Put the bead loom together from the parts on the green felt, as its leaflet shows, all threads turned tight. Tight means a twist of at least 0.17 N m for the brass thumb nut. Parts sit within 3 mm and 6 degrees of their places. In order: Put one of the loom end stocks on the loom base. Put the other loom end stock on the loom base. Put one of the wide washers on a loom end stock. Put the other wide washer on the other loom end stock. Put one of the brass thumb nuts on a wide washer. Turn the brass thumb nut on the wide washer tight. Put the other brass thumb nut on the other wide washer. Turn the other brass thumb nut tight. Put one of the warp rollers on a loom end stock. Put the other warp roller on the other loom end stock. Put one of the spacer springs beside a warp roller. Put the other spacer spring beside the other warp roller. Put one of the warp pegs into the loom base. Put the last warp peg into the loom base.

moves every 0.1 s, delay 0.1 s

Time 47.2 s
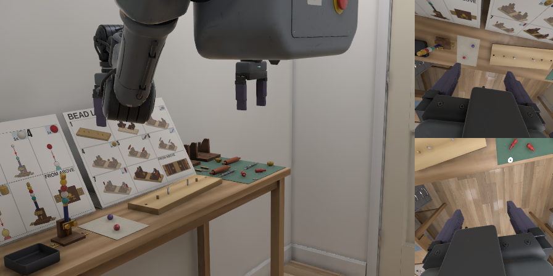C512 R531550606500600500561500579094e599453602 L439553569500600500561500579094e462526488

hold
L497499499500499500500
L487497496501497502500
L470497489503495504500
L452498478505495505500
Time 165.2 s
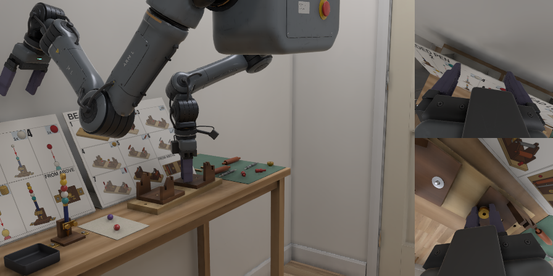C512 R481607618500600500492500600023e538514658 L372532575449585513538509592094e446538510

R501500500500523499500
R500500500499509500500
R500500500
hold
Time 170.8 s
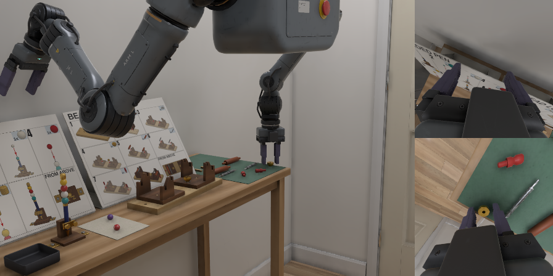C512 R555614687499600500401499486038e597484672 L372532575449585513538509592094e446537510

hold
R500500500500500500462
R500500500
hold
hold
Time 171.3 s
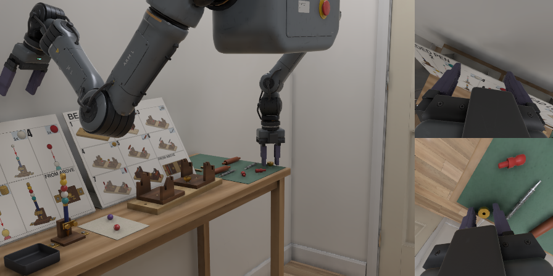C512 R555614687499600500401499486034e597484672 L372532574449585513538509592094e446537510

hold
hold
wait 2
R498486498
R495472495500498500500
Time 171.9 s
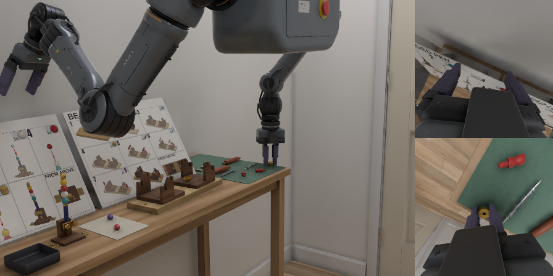C512 R555614687499600500401499486023e597484672 L372532575449585513538509592094e446537510

R487465487500494500500
R479464478500490500500
R473466472500488499500
R471469469500487499500
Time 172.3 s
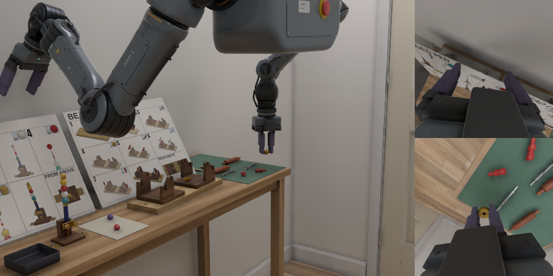C512 R549600681499600500403499477023e602479671 L372532575449585513538509592094e446537510

R468474466500485500500
R466480464499484500500e475498509
R464487463499483499500
R463492462500483500500
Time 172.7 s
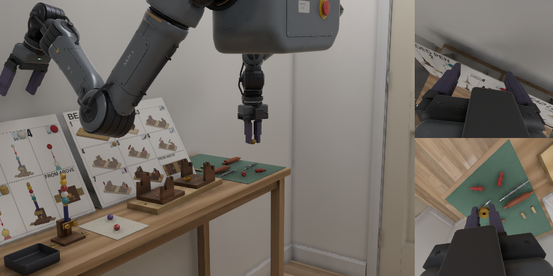C512 R533588665500600500412500453023e592478675 L372532574449585513538509592094e446537510

R464497461500483500500
R464499461500483500500
R463500461500483500500e446506503
R463500460499483500500e444506499
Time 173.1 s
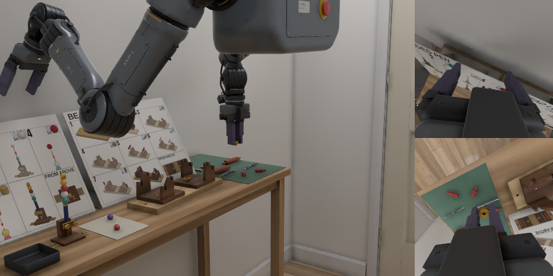C512 R519586650500600500425500434023e577480677 L372532575449585513538509592094e446537510

R463500461500483500500e444507495
R463500461500483500500e444508490
R463500461500483500500e444506486
R463500461500483500500
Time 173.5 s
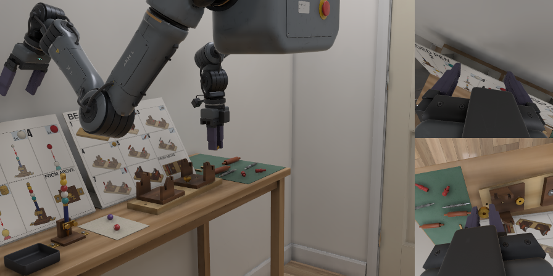C512 R502586632500600500444500417023e552483675 L372532575449585513538509592094e446537510

R463501461500483500500
R463503461500483500500
R463506461500483500500
R464508462499484500500
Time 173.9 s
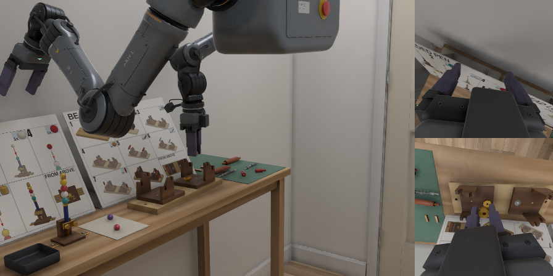C512 R486587615500600500468500405023e528486666 L372532575449585513538509592094e446537510

R466512465499485501500
R471517469500486501500
R481522479500491501500e478511474
R490522490500496501500
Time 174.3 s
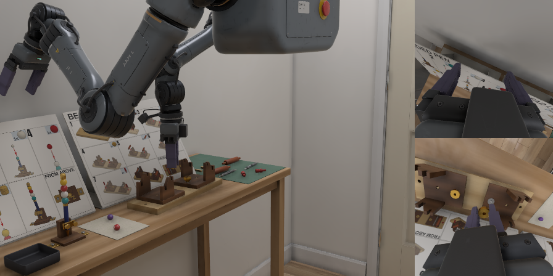C512 R471593600500600500491500400023e511491652 L372532575449585513538509592094e446537510

R497513498500498500500
R500504500
hold
hold
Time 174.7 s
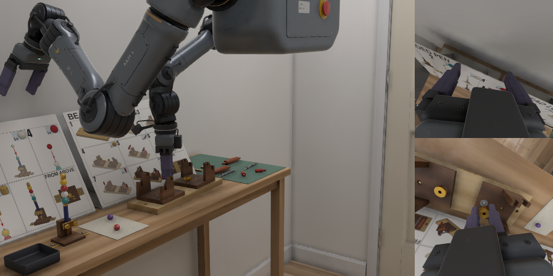C512 R468599597500600500496500400023e509494647 L372532575449585513538509592094e446537510

R500509500
R500517500
R501517499
R500512500
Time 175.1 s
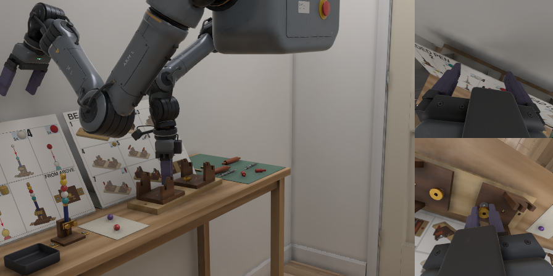C512 R468604597500600500495500400023e509496646 L372532574449585513538509592094e446537510

hold
R500501500
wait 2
R500501500500521500500
R500501500500542500500
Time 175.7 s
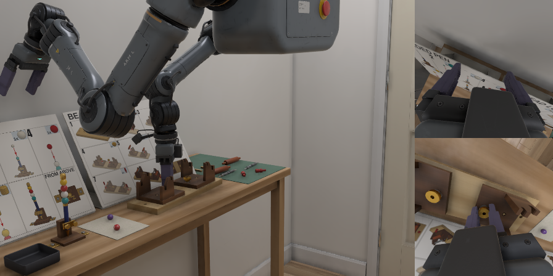C512 R468606597500600500495500400023e509498645 L372532575449585513538509592094e446537510

R500501500501549500500
R500501500501550500500
R500501500500551500500
R500501500500550500500
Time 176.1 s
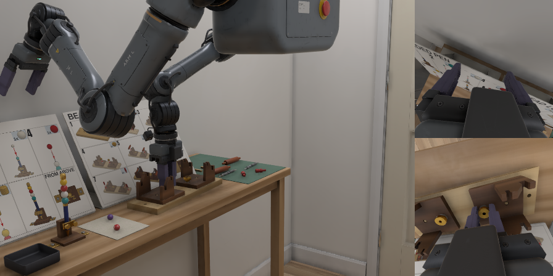C512 R468606597500600500433500426023e513505646 L372532575449585513538509592094e446537510

R499501500500550500500e507512498
R499501500500550500500
R499501500500550500500e504507499
R500501500500550500500e502503500
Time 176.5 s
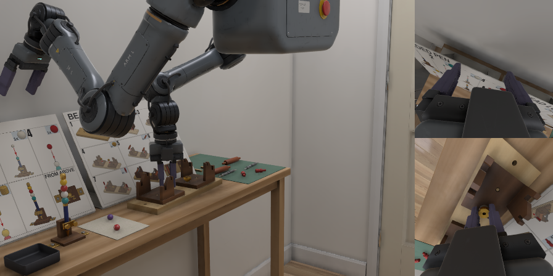C512 R468606597500600500400500493023e516510645 L372532575449585513538509592094e446537510

R500501500500550500500e500501500
R500501500500550500500e501502500
R500501500500550500500e500501499
R500501500500550500500e501501499
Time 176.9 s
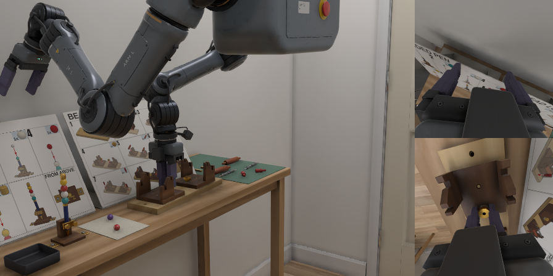C512 R468606597500600500423500564023e517511645 L372532575449585513538509592094e446538510

R500501500500549500500e499498500
R500501500500549500500e500501500
R500501500500550500500e500500500
R500501500500550500500
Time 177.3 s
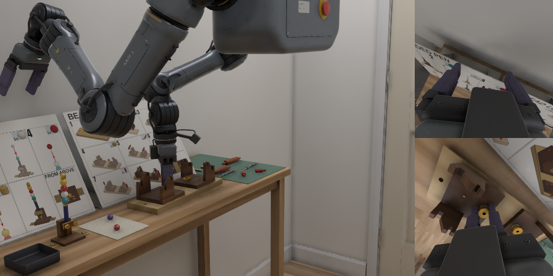C512 R468606597500600500497500600023e517511645 L372532575449585513538509592094e446537510

R500501500500549500500e505508498
R500501500500546500510
R500501500500529500508
hold
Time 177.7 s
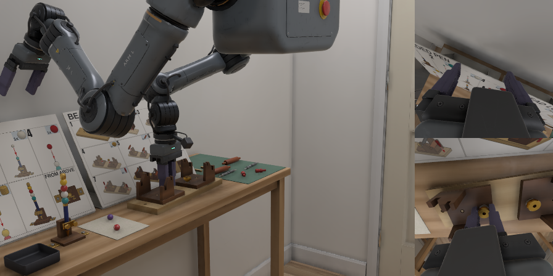C512 R468606597500600500558500582023e519514645 L372532575449585513538509592094e446537510

R500501500500501500500
R500500500500496500500
R500500500500477500500
R499499500500457500500
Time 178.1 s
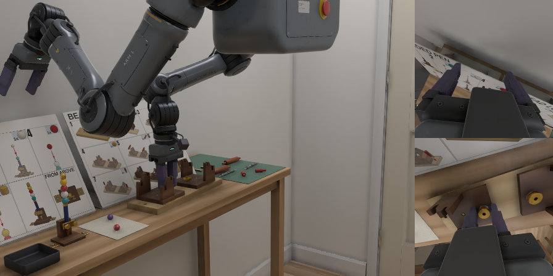C512 R468606597500600500563500578031e519515644 L372532575449585513538509592094e446537510

R499499500500448500500e490485503
R500500500500446500500
R500500500500446500500
R500500499500446500500e489483501
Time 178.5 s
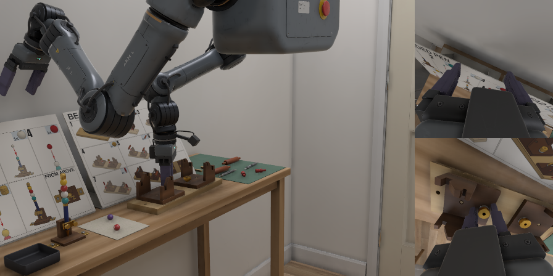C512 R468606597500600500495500600031e516509645 L372532575449585513538509592094e446537510

R500500499500446500500
R500499500500446500500
R501500500500446500500
R500500500500446500500e488481497
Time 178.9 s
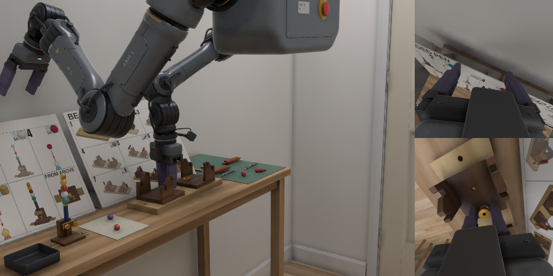C512 R468606597500600500423500564031e511502646 L372532574449585513538509592094e446538510

R500500500500446500500
R500499500500446500500
R501500500500446500500
R500500500500446500500e488482493
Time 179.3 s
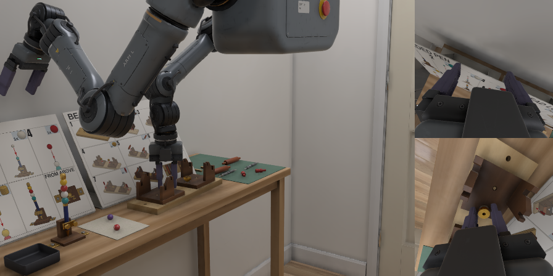C512 R468606597500600500403500476031e505493644 L372532575449585513538509592094e446537510

R500500500500446500500e490487493
R500500500500446500500e496492498
R501500500500447500500e499497500
R500500501500446499500e501503500
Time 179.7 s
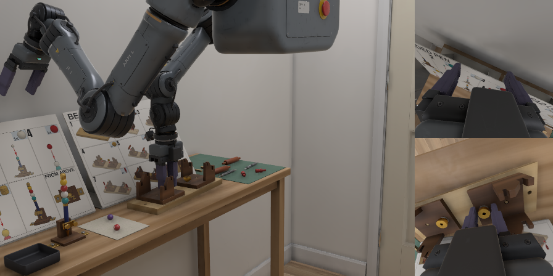C512 R468606597500600500443500418031e503489642 L372532574449585513538509592094e446537510

R500500501500446499500e502503501
R500500500500446500500e501500501
R500500500500446500500e500498501
R500500500500446500500e501501501
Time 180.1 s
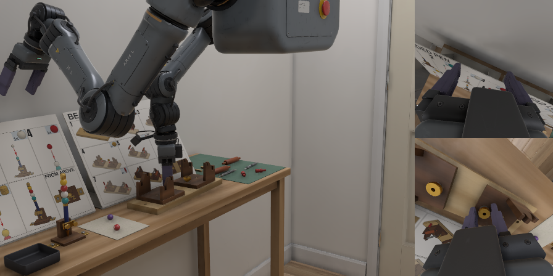C512 R469606597500600500521500402031e503489642 L372532575449585513538509592094e446537510

R500500500499446500500e500497501
R500500500499446500500e498496499
R499500500500446500500e500501500
R500500500500446500500e501504500
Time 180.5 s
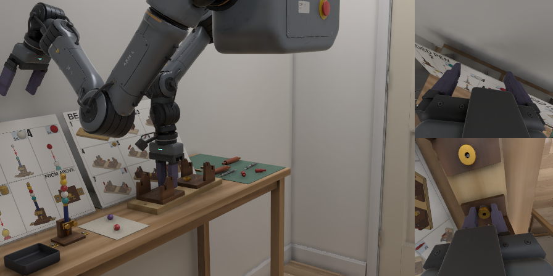C512 R468606597500600500586500450031e503488642 L372532575449585513538509592094e446537510

R500500501500446500500e499498499
R499500500500446500500
R500500500500446500500
R500499500500450500500
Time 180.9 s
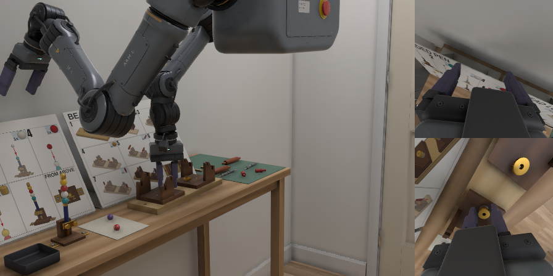C512 R468606597500600500596500530031e501487641 L372532575449585513538509592094e446537510

R500499501500469500500
R500500500
hold
R500500500500500500469
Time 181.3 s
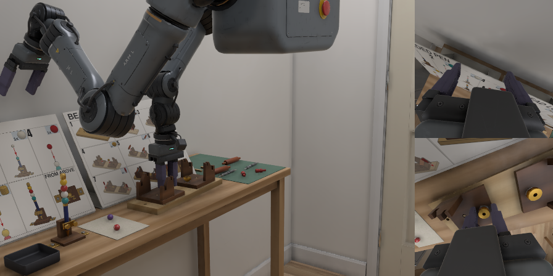C512 R468606597500600500571500571031e498482638 L372532575449585513538509592094e446537510

hold
hold
hold
hold
hold
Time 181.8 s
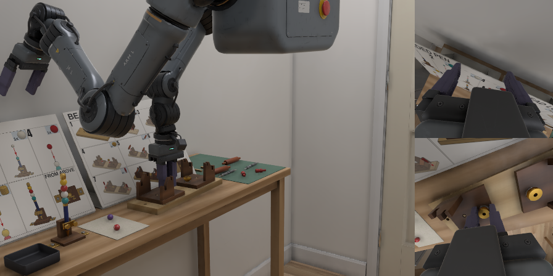C512 R468606597500600500571500571023e498482638 L372532574449585513538509592094e446537510

hold
hold
R500500500500523500500
R500500500500546500500
R500500500500554500500
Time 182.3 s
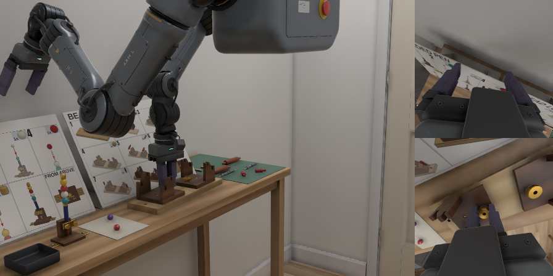C512 R468606597500600500580500560022e499483639 L372532574449585513538509592094e446537510

R500500500500554500500
R500500499500554500500
R500500499500554500500
R500500499500554500500
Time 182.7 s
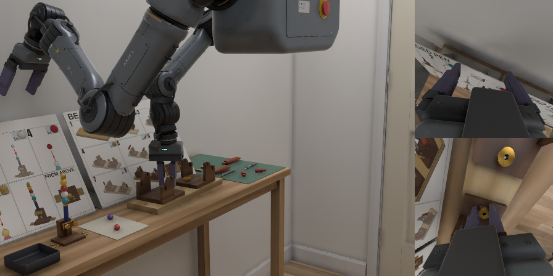C512 R468606597500600501598500482022e504492643 L372532575449585513538509592094e446537510

R500500499500554500500
R500500499500554501500
R500500499500554501500
R499500499500554500500
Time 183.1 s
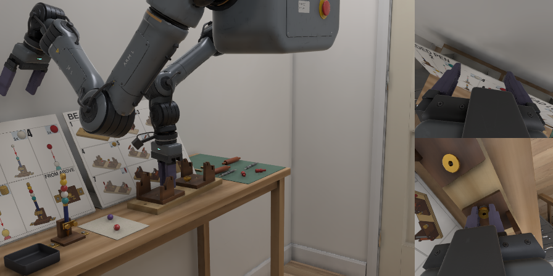C512 R469606597500600501553500415022e510500645 L372532575449585513538509592094e446537510

R499500499500554500500
R499500499500554501500
R499500500500554501500
R500500500500554500500
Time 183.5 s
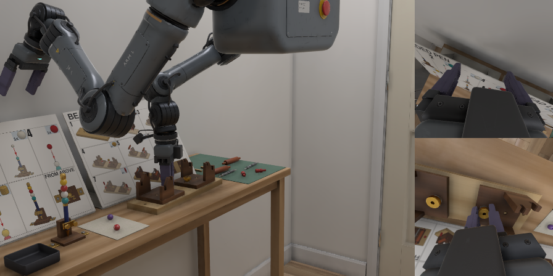C512 R468606597500600500474501403022e514507645 L372532575449585513538509592094e446537510

R500500500500554500500e505507500
R500500500500554500500e502503500
R500500500500554500500e501501500
R500500500500554500500e501502500
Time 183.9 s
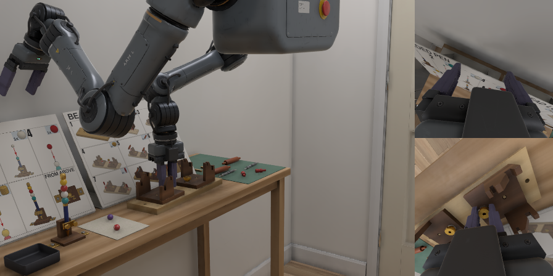C512 R468606597500600500411500454022e517511645 L372532574449585513538509592094e446537510

R500501500500554500500e499499500
R500500500500554500500e500500500
R500500500500554500500e500500500
R500500500500554500500e500499501
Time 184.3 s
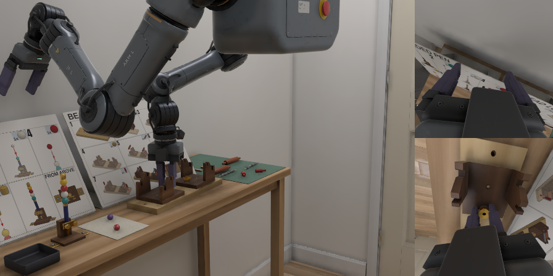C512 R468606597500600500406500534022e517512645 L372532575449585513538509592094e446537510

R500500500500554500500e500501500
R500500500500554500500e501501500
R501500500500554500500e502502500
R501500500500554500500e499499500
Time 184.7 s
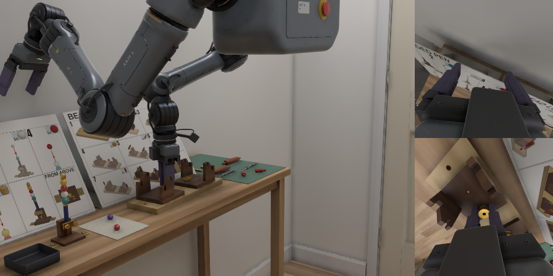C512 R468606597500600500461500592022e517512645 L372532575449585513538509592094e446538510

R501500500500554500500
R501500500500554500500e506509498
R501500500500550500510
R500500500500531500509
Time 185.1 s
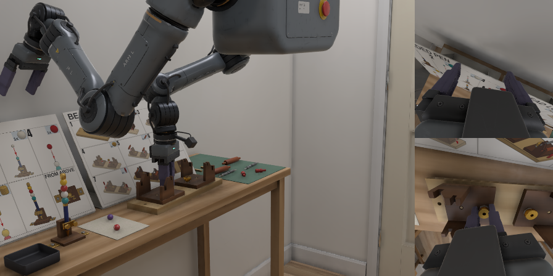C512 R468606597500600500550500587022e519515644 L372532575449585513538509592094e446537510

R500500500500511500500
hold
R500500500500496500500
R500500500500477500500
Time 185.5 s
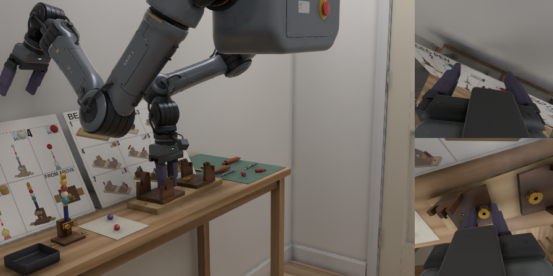C512 R468606597500600500565500576032e520516644 L372532575449585513538509592094e446537510

R499500500500456500500
R499500500500447500500e489484503
R500500500500446500500
R500500500500446500500
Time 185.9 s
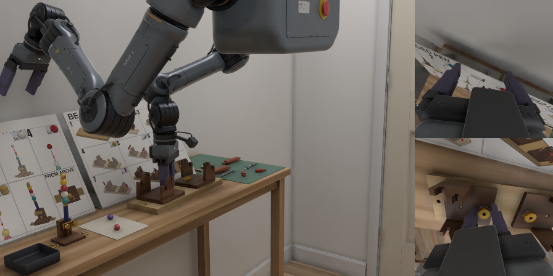C512 R468606597500600500515500599031e517512645 L372532574449585513538509592094e446537510

R501500499500447500500
R500500499500447500500e489483500
R500500500500446500500
R500499501500446500500
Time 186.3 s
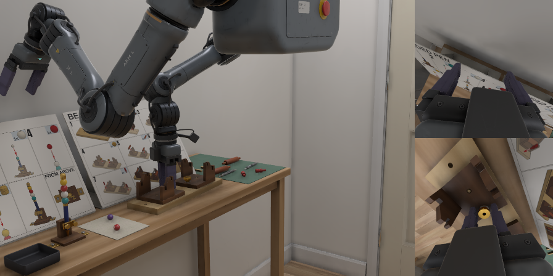C512 R468606597500600500438500579031e513505646 L372532575449585513538509592094e446537510

R501499500500446500500
R500500499500446500500e487481496
R500500500500446500500
R500500500500446500500
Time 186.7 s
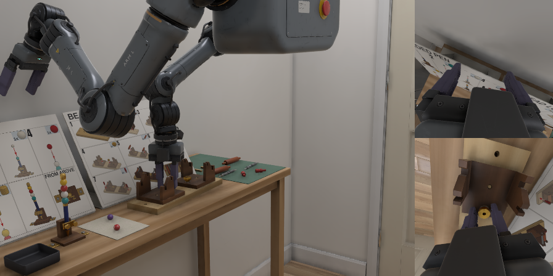C512 R468606597500600500400500507031e508497645 L372532575449585513538509592094e446537510

R501500500500446500500
R500500500500446500500
R500499501500446500500e493489496
R500499501500446500500e498497499
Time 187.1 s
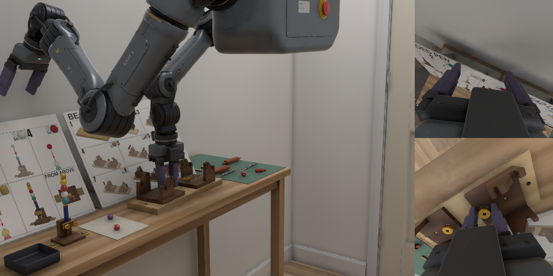C512 R468606597500600500427500431031e503490643 L372532574449585513538509592094e446537510

R500500500500446500500e501501501
R500501500500446500500e501502500
R500500500500446500500e500501500
R500500500500446500500e501501501
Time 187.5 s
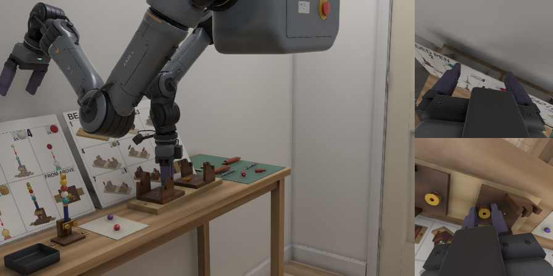C512 R468606597500600500501500400031e503489642 L372532575449585513538509592094e446537510

R500500500500446500500e499499499
R500500500500446500500e498498498
R499500500500446500500e500500500
R500500500500446499500e501501501
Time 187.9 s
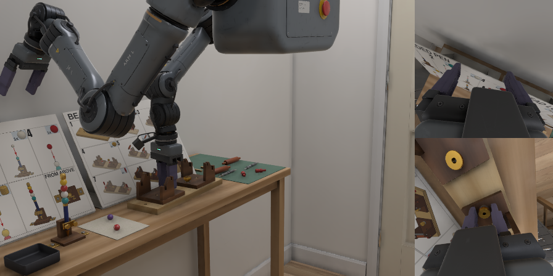C512 R468606597500600500574500433031e503489642 L372532575449585513538509592094e446537510

R500500501500446499500e500500500
R500500500500446500500e500499500
R500500500500446500500
R500500500500446500500
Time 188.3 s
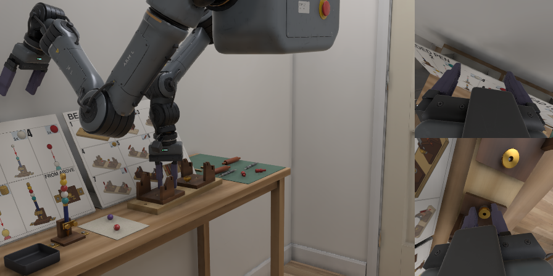C512 R468606597500600500600500509031e503489642 L372532575449585513538509592094e446537510

R499499500500450500500
R500500500500469500500
hold
hold
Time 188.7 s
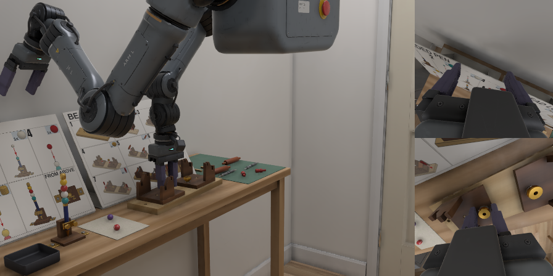C512 R468606597500600501572500570031e499483639 L372532575449585513538509592094e446537510

R500499500500500500469
hold
hold
hold
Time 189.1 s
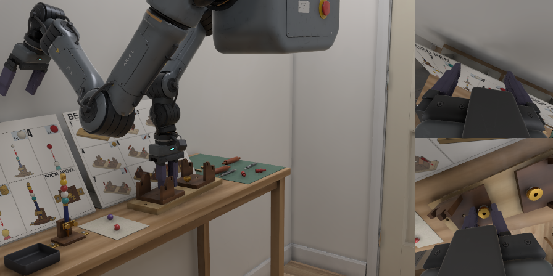C512 R468606597500600500571500571031e499483639 L372532574449585513538509592094e446537510

hold
hold
hold
hold
R500501501500523500500
